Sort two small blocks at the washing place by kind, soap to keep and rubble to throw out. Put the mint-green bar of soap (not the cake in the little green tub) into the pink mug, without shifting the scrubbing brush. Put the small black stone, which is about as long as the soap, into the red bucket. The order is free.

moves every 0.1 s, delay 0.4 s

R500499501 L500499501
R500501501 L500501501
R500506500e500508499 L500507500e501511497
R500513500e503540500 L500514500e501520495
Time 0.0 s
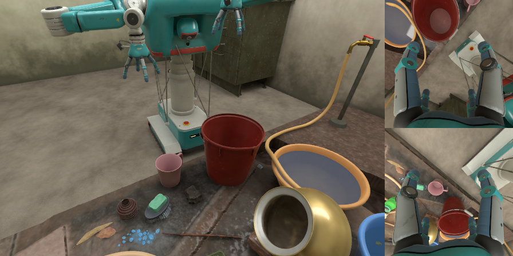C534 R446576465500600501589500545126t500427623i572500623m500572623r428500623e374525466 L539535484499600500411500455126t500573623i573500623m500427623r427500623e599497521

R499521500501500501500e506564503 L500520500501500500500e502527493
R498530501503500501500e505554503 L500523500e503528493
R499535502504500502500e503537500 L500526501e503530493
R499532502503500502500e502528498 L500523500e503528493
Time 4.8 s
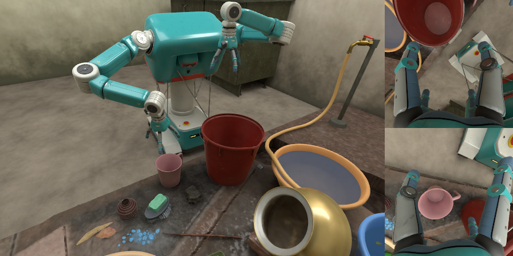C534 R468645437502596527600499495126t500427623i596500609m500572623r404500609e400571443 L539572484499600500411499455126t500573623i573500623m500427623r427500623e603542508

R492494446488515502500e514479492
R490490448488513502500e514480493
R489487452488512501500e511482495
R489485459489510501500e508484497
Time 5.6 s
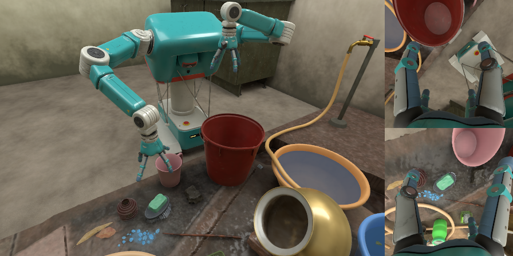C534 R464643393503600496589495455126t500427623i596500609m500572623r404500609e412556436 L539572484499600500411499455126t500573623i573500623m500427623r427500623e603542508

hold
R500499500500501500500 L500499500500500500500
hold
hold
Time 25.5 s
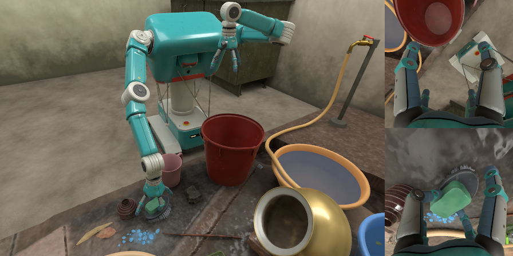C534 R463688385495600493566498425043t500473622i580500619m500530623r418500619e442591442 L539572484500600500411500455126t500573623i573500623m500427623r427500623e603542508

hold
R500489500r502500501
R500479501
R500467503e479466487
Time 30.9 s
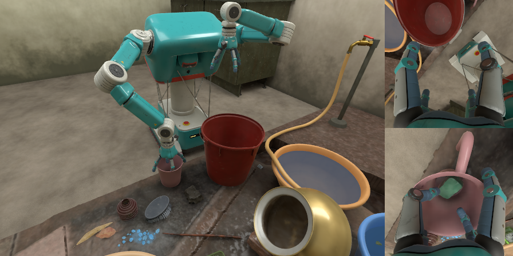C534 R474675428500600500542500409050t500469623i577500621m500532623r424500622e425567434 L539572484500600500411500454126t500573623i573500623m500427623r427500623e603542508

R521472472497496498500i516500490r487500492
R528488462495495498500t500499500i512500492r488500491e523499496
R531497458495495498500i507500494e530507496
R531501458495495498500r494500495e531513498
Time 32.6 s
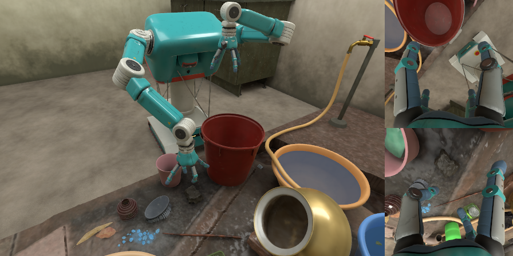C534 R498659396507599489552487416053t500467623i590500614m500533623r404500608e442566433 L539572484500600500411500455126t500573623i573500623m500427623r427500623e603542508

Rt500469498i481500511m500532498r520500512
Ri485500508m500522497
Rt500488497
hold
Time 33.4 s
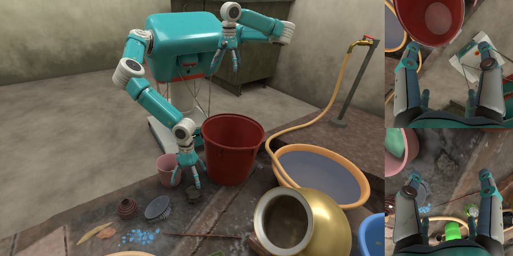C534 R498659396507599489552487416126t500428623i573500623m500572624r426500623e442566433 L539572484500600500411500455126t500573623i573500623m500427623r427500623e603542508

R503525503502499501500t500501500i499500500m500499500r502500500
R503530504502499501500t500500499i499500499m500499499r502500499
R503532506501499501500i502500498m500502498r499500498
R504531507501499501500t500502499i499500498m500499498r501500498
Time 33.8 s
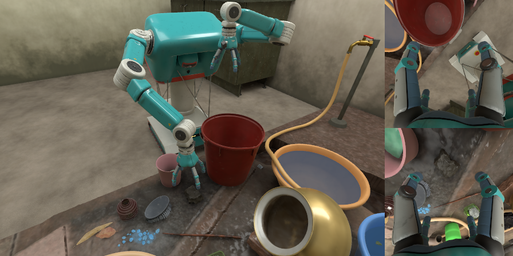C534 R499661396507599489552487416117t500435624i565500624m500566624r434500624e443567434 L539572484500600500411500455126t500573623i573500623m500427623r427500623e603542508

R505529510t500508501i489500501m500489501r511500501
R505528513t500523501i467500500m500467500r533500500
R504525511t500499500i501500500m500501500r498500500
R503522509
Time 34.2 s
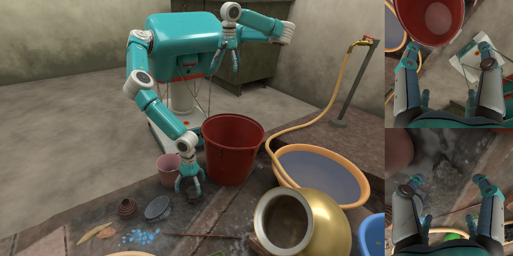C534 R500677399505600492554491416113t500437623i563500624m500563624r438500623e451581439 L539572484500600500411500455126t500573623i573500623m500427623r427500623e603542508

R502518506i517500498m500517498
R501515504t500496499
R501514502
R501512502
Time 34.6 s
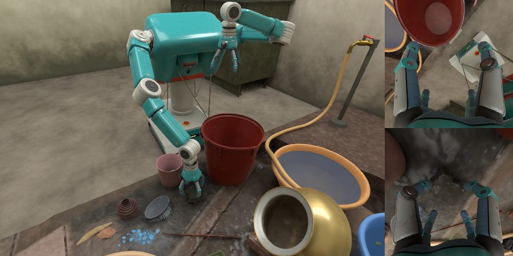C534 R502688403505600493554491416090t500446625i549500625m500549625r451500625e455588443 L539572484500600500411500455126t500573623i573500623m500427623r427500623e603542508

R500506502
hold
hold
hold
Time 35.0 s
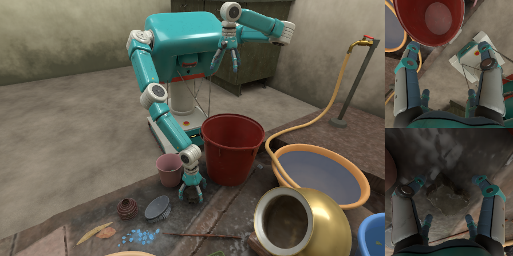C534 R503695405505600493554491416110t500438623i561500623m500562623r439500624e460595449 L539572484500600500411500455126t500573623i573500623m500427623r427500623e603542508

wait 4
Rt500507500i495500500m500495500r504500500
hold
Rt500505500i495500500m500495500r504500500
R499498500i495500500m500495500r504500500
Ri495500500m500495500r504500500
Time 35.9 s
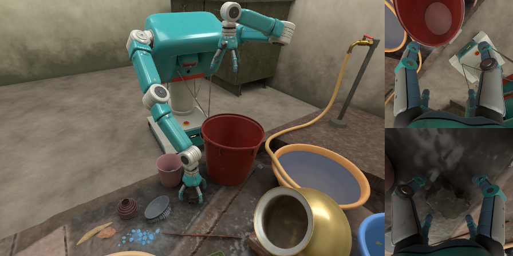C534 R503696405505600492554491416107t500440623i561500623m500561623r439500624e462597451 L539572484500600500411500455126t500573623i573500623m500427623r427500623e603542508

R500498500t500501500i495500500m500495500r504500500
Rt500502500i495500500m500495500r504500500
Rt500503500i495500500m500495500r504500500
Rt500503500i495500500m500495500r504500500
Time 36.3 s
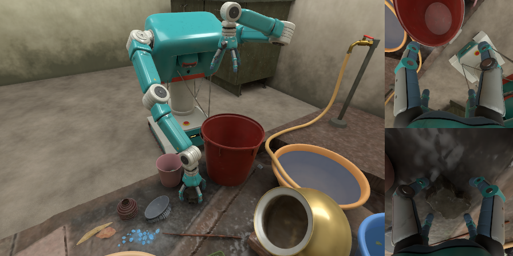C534 R502696405505600492554491416097t500445623i555500623m500555623r444500623e462597451 L539572484500600500411500455126t500573623i573500623m500427623r427500623e603542508

Rt500503500i495500500m500495500r504500500
Rt500503500i495500500m500495500r504500500
Rt500504500i495500500m500501500r505500500
Rt500499500i495500500m500501500r505500500
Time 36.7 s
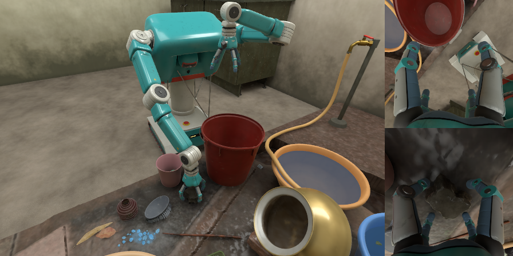C534 R503696405505600492554491416088t500448623i549500623m500549623r449500623e462597451 L539572484500600500411500455126t500573623i573500623m500427623r427500623e603542508

Ri495500500r505500500
Ri495500500r505500500
Ri495500500r505500500
Ri495500500r505500500
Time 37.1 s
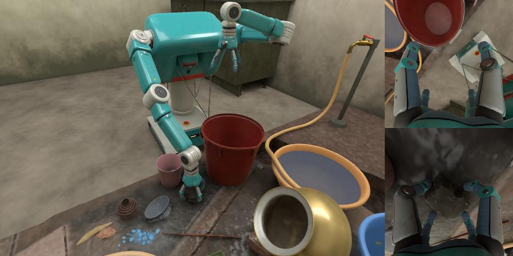C534 R503696405505600492554491416085t500450623i544500623m500548623r453500623e462597451 L539572484500600500411500455126t500573623i573500623m500427623r427500623e603542508

Ri495500500r505500500
Ri495500500r501500500
Rt500508500i492500499m500491500r509500499
Rt500523497i473500490m500470494r529500491
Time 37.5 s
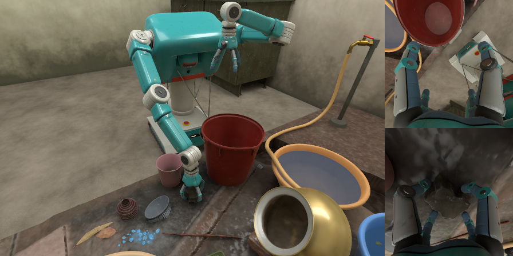C534 R503696405505600492554491416087t500448623i538500623m500549623r459500623e462597451 L539572484500600500411500455126t500573623i573500623m500427623r427500623e603542508

Rt500535491i458500477m500454483r545500478
Rt500538488i454500470m500450477r547500473
Ri453500470m500451478r544500475
Rt500534490
hold
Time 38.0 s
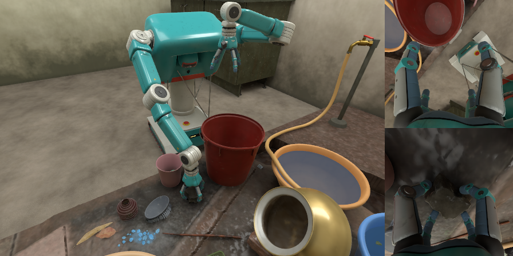C534 R503696405505600492554491416081t500451623i535500623m500546623r462500623e462597451 L539572484500600500411500455126t500573623i573500623m500427623r427500623e603542508

Ri453500469m501451477r541500476
R499500502
R499497502t500532490m501451477
R499495501i453501469m502451477r541501477
R499494501i453501470m502451477r539501478
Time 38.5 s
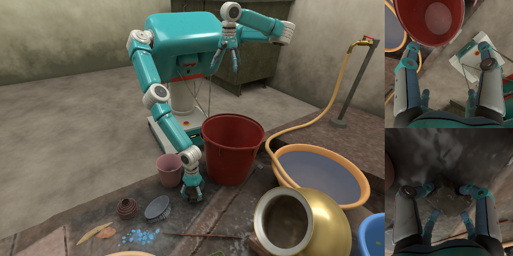C534 R503695404505600492554491416075t500456622i535500623m500544623r466500622e462597451 L539572484500600500411500455126t500573623i573500623m500427623r427500623e603542508

R499495501t500528491i453501469m502452477r538501478
R499499502i454501469m502454477r537501478
Rt500517494i461500475m500483492r535500478
Ri461500475m500507510r536500478
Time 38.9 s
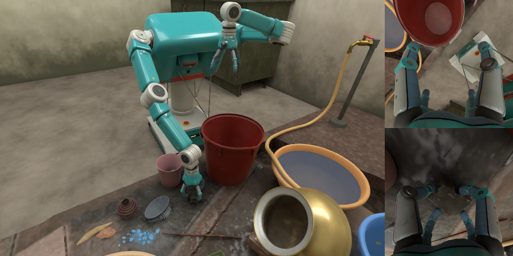C534 R503694404505600492554491416070t500460622i534500622m500543623r469500621e460595449 L539572484500600500411500455126t500573623i573500623m500427623r427500623e603542508

Ri461500474m500512513r537500477
R499502503t500512496i465500479m500513510r533500482
R499501503t500496502i487500496m500525510r511500497e501497499
R499499502t500477504i518500503m500542508r481500503
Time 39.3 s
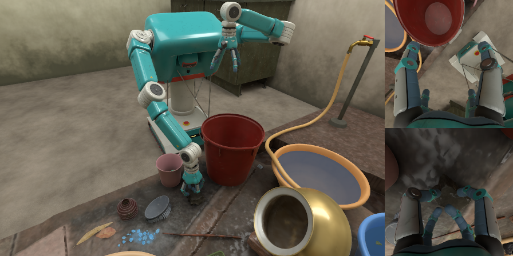C534 R503692404505600492554491416015t500471620i529500622m500500606r471500621e458593447 L539572484500600500411500455126t500573623i573500623m500427623r427500623e603542508

R499497502t500470503i531500501m500544504r469500501
Rt500470501i534500500r467500500
Rt500486499i519500498m500519498r481500499
Rt500496500i507500499m500507499r493500499
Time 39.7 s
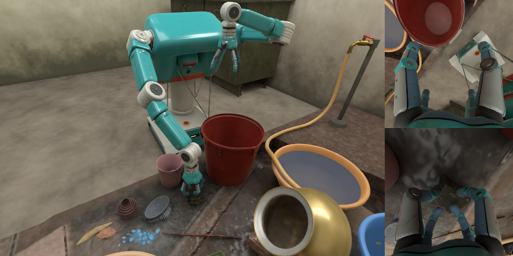C534 R503692404505600492554491416031t500472620i529500622m500516619r471500622e458592446 L539572484500600500411500455126t500573623i573500623m500427623r427500623e603542508

Ri501500500r499500500
Rt500501500
hold
hold
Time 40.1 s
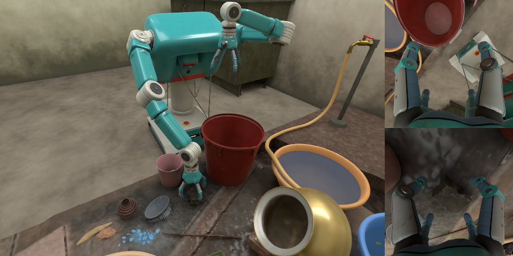C534 R503691405505600492554491416105t500440623i559500623m500558624r441500623e458591446 L539572484500600500411500455126t500573623i573500623m500427623r427500623e603542508

hold
R500499501
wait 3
R502502498498500499500
R503506497497501499500
R503509498498501499500
R502509499
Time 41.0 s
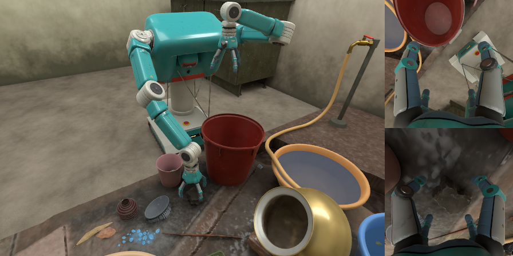C534 R503691405505600492554491416106t500440623i560500623m500560623r440500623e458592446 L539572484500600500411500455126t500573623i573500623m500427623r427500623e603542508

hold
R500500500
R499498499
hold
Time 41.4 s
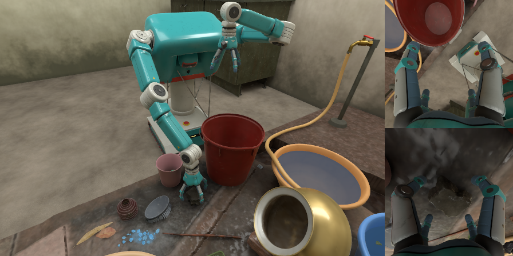C534 R504695404506599490553488416106t500440623i560500623m500560623r440500623e462596451 L539572484500600500411500455126t500573623i573500623m500427623r427500623e603542508

Rt500504500i496500500m500496500r504500500
Rt500505500i495500500m500495500r505500500
Ri495500500m500495500r505500500
Ri495500500m500495500r505500500
Rt500502500i495500500m500495500r505500500
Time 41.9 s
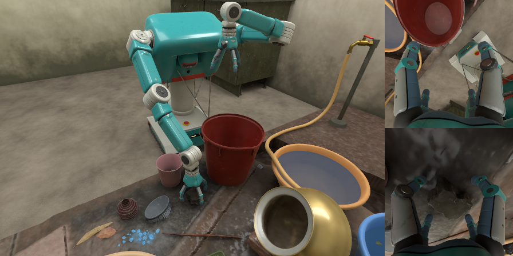C534 R504696403506599490553488416106t500441623i560500623m500560623r440500623e463597451 L539572484500600500411500455126t500573623i573500623m500427623r427500623e603542508

Ri495500500m500495500r505500500
Rt500503500i495500500m500495500r505500500
Rt500503500i495500500m500499500r505500500
Rt500504500i495500500m500501500r505500500
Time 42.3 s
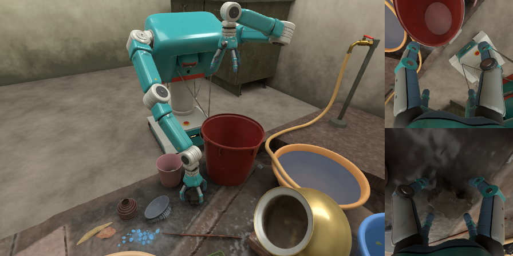C534 R504696403506599490553488416095t500445623i554500623m500554623r446500623e463597451 L539572484500600500411500455126t500573623i573500623m500427623r427500623e603542508

Rt500504500i495500500r505500500
Ri495500500r505500500
Rt500503500i495500500r505500500
Rt500504500i495500500r505500500
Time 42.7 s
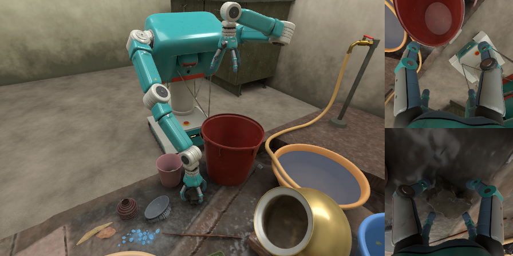C534 R504696403506599490553488416089t500448623i548500623m500551623r452500623e463597451 L539572484500600500411500455126t500573623i573500623m500427623r427500623e603542508

Rt500504500i495500500r505500500
Rt500499500i495500500r505500500
Rt500499500i495500500r505500500
Ri495500500r501500500
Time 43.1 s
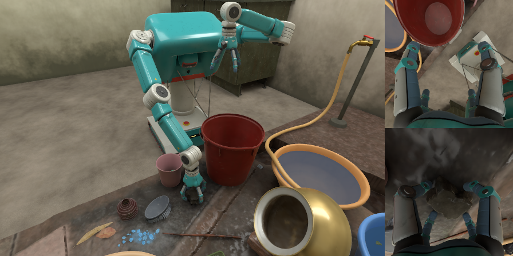C534 R504696403506599490553488416087t500452623i543500623m500552623r457500623e463597451 L539572484500600500411500455126t500573623i573500623m500427623r427500623e603542508

Ri495500500r499500500
Rt500503500i496500499m500496500r504500499
Rt500507500i492500498m500490500r510500498
Ri492500498m500490500
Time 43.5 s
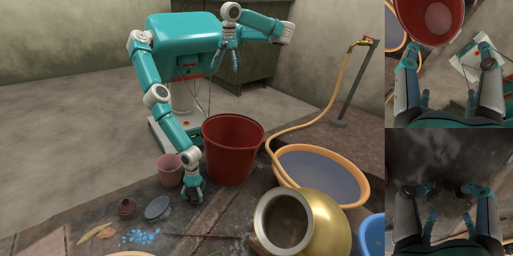C534 R504696403506599490553488416086t500453623i537500623m500552623r462500623e463597451 L539572484500600500411500455126t500573623i573500623m500427623r427500623e603542508

hold
hold
Ri492500498
hold
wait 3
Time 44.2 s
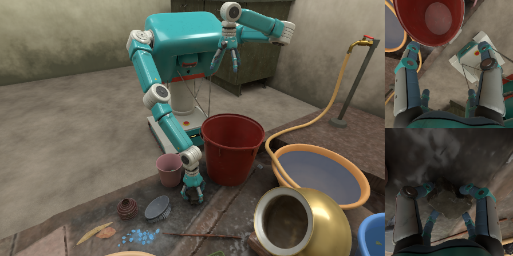C534 R504696403506599490553488416081t500455623i535500623m500550623r462500623e463597451 L539572484500600500411500455126t500573623i573500623m500427623r427500623e603542508

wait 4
R500499502
R499500505501499501500
R498501509503499502500
R498502512503500502500
R498503514504500502500
R498504515504499502500
R499504516504500502500
R498504515504500503500
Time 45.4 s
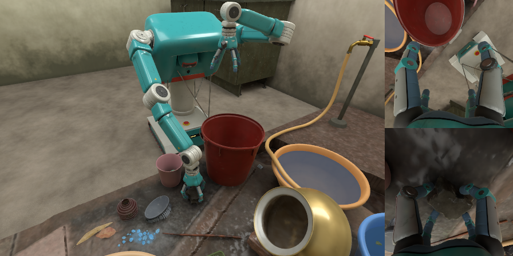C534 R504696405505599491554490417081t500456623i535500623m500550623r462500623e462597451 L539572484500600500411500455126t500573623i573500623m500427623r427500623e603542508

R499504514504500503500i492501499m501490500
R499504510
Ri492501499m501490500r508501499
Ri492501499m501489500r508501499
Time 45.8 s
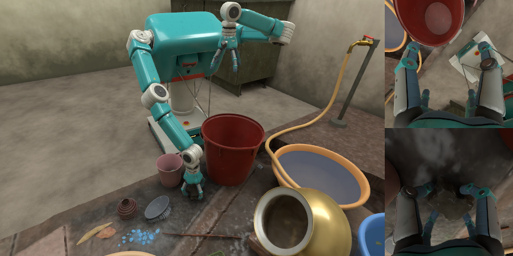C534 R503697411502600496554495416082t500456623i536500622m500552623r463500623e461596450 L539572484500600500411500455126t500573623i573500623m500427623r427500623e603542508

Ri492501499m502489500r508501499
R499503505502499500500i492501499m502489500r508501499
R500502509503495499500i492502499m502489500r508502499
R501501514503490498500i492502499m502489501r508502499
R502499516504487497500i491502499m502489501r508502499
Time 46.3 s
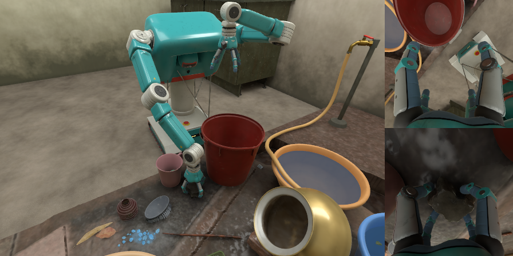C534 R503697413501600498554498416083t500456623i537500623m500553622r463500623e461596450 L539572484500600500411500455126t500573623i573500623m500427623r427500623e603542508

R504498518504484496500i490502498m502489500r508502499
R505498519504483495500t500503499i489502498m502490500r508502499
R505498520503483494500i490502498m502489500r507502499
R504498521502484493500i491502498m502488500r507502499e489496494
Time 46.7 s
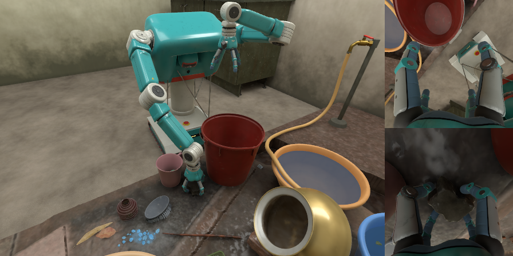C534 R504697416503600501562499422083t500456623i537500623m500553623r463500623e459595449 L539572484500600500411500455126t500573623i573500623m500427623r427500623e603542508

R504498523501485493500i491502498m502489500r507502499
R504498524500489493500i491502498m502490500r507502499
R503498524499495494500i490502498m502491500r507502499
R500498522499504497500i490502498m502491500r507502500
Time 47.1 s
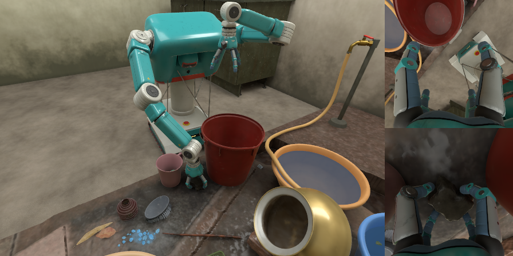C534 R506696425511599507581496441081t500457623i536500623m500551623r463500622e453593445 L539572484500600500411500455126t500573623i573500623m500427623r427500623e603542508

R498499521500512499500i490502498m503492500r507502500
R498499521501516499500i491502498m503492500r507502499
R499500524501516500500i491502498m502492500r508502499
R500500525500513500500i491502498m502492500r508502499e501498499
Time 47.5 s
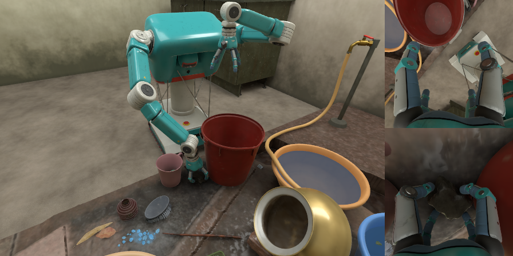C534 R507696435517598507584489447079t500457623i535500623m500549623r463500623e448591443 L539572484500600500411500455126t500573623i573500623m500427623r427500623e603542508

R500500525500511499500i492502498m502492500r508502499
R500500524501510499500i493502498m503492500r507502499
R500499524501509499500i492502498m503492500r507502499
R500499524500507500500i491502498m503492500r507502499
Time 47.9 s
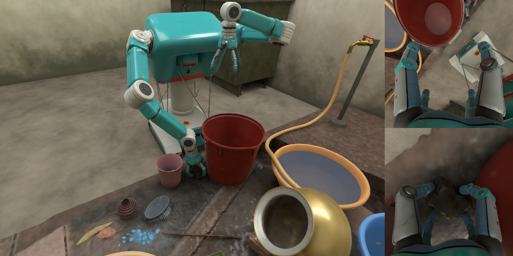C534 R506696443518598504572489431079t500457623i535500623m500549623r462500623e447590442 L539572484500600500411500455126t500573623i573500623m500427623r427500623e603542508

R500500524500507500500i491502498m503492500r507502499
R500500524499507501500i491502498m503492500r507502499
R498500523499506503500i492502498m503492500r507502499e503508506
R498501518498505504500i492502498m503492500r507502499e507506505
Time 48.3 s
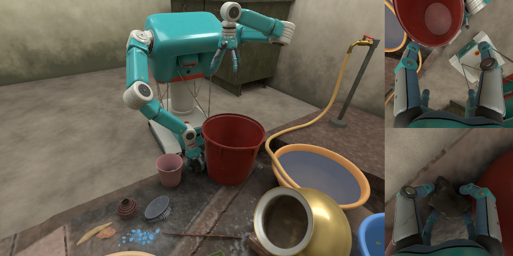C534 R506696453520598501562489422079t500457623i535500623m500549623r463500623e445591442 L539572484500600500411500455126t500573623i573500623m500427623r427500623e603542508

R497501513497503505500i493502499m503492500r507502499
R497501507498502504500i494502499m503492500r507502499
Ri493502499m503492500r507502499
Ri493502499m503492500r506502499
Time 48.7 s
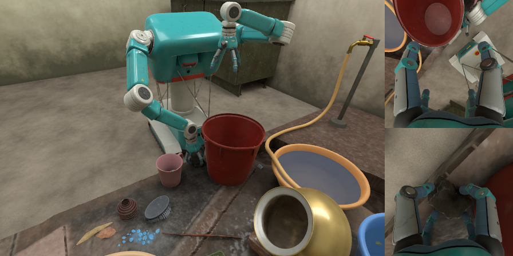C534 R505696463517599498554489417079t500457623i535500623m500549623r463500623e445595444 L539572484500600500411500455126t500573623i573500623m500427623r427500623e603542508

Ri493502499m503492500r506502499
Rt500502500i495502499m502494500r505502499
Rt500501500i498501500m501498500r502501500
Rt500499500i501500500m500501500r499500500
Rt500498500i502500500m500502500r498500500
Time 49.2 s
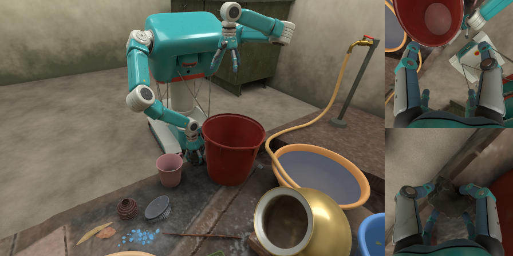C534 R505696465513599495552489416079t500457623i535500623m500549623r463500623e447596445 L539572484500600500411500455126t500573623i573500623m500427623r427500623e603542508

Rt500496500i503500500m500503500r496500500
Rt500495500i504500500m500504500r495500500
Rt500489500i519500500m500511500r483500500
Rt500490500i519500500m500511500r483500500
Rm500506500
Rm500499500
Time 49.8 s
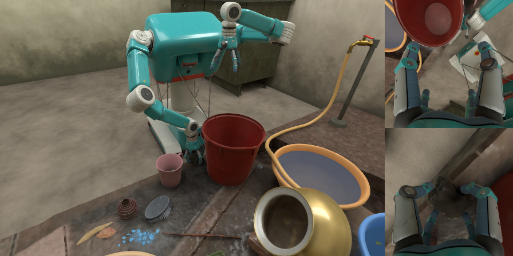C534 R505696465513599495553489416084t500454623i538500623m500552623r461500623e447596446 L539572484500600500411500455126t500573623i573500623m500427623r427500623e603542508

Rm500496500
hold
R500499500499500500500r499500500
R500500501495499499500
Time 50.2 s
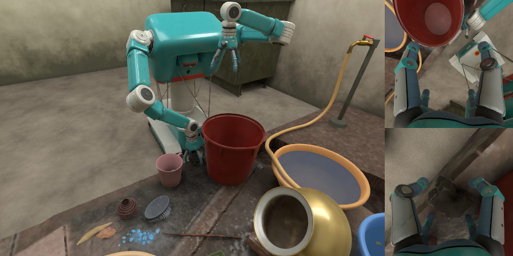C534 R505696465513599495553489416105t500443623i556500623m500562623r444500623e447596446 L539572484500600500411500455126t500573623i573500623m500427623r427500623e603542508

R500501501491499498500
R500501501489499498500
R501501500489500497500
R501501500489500497500
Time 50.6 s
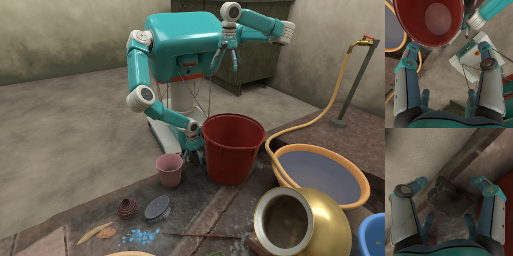C534 R505696465514599492553486416102t500443623i558500623m500558623r443500623e447597446 L539572484500600500411500455126t500573623i573500623m500427623r427500623e603542508

R500501501490500498500
R500500501494500499500
hold
hold
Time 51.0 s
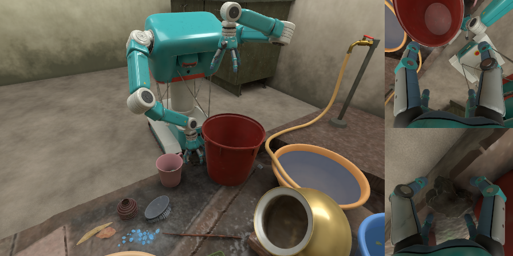C534 R505697465518596477553471420102t500443623i558500623m500558623r443500623e446601449 L539572484500600500411500455126t500573623i573500623m500427623r427500623e603542508

Rt500504501i495500501m500497500r504500500
Rt500512501i487500501m500489500r512500500
Ri488500500m500489500
Rt500508500i491500500m500489500r510500500
Rt500496500i499500500m500498500r502500500
